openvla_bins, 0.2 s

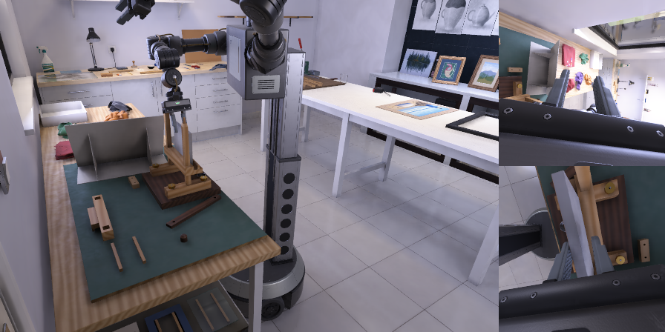R -289 -155 1373, 14 98 17, -86 21 -47, 30. L -390 -463 995, -75 26 61, -16 -96 21, 37. Base. Camera 736, 1 -90 -43

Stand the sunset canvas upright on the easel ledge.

130 122 122 128 128 128 69 128 128 128 128 128 128 86 128 128 128
